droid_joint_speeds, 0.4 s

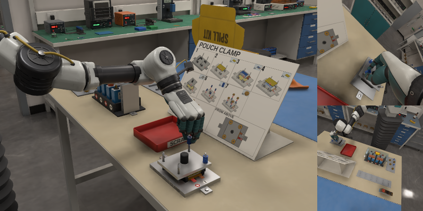R joints 8 55 63 17 -80 90, 305 -744 85, -1 0 -100, -28 -96 0, 2, tips 15 34 124, 16 58 126, 7 45 63, -10 43 56, -22 42 51. Torso joints 415. Base. Camera -400 -1070 514, 79 47 -40, 51 -86 -1

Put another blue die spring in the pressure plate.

[0.03, -0.05, -0.07, -0.05, 0.05, -0.01, 1.00, 0.000, 0.000, 0.000, 0.000, 0.000, 0.000, 0.000, 0.000, 0.000, 0.000, 0.000, 0.000, 0.000, 0.000, 0.000, 0.000, 0.000, 0.000, 0.000]
